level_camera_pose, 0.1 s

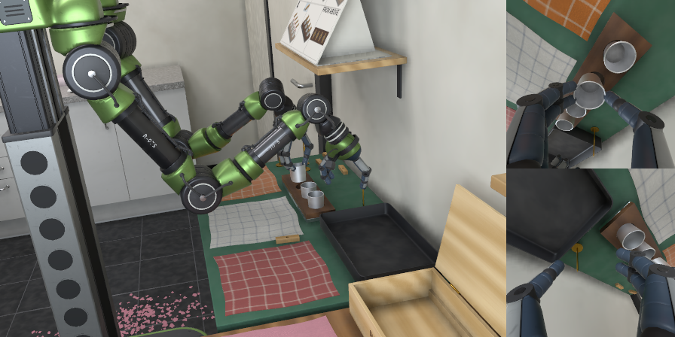R 191 571 1292, 7 94 32, -87 -10 49, 75, tips 0 -48 146, 12 45 147, -12 44 147. L 78 590 1496, 2 99 -14, 79 7 61, 39, tips 0 28 145, 12 -28 146, -12 -28 147. Base. Camera 695, -4 37 93, 100 10 0
R548643573507594532413490549075t500500500i500500500m500500500 L520647624502599486579507561039t500500500i500500500m500500500 B500500500

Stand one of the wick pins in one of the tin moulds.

R547642572508588548418478554056t500511500i500488500m500488500 L516646626505595470570518569024t500493498i500506499m500507499
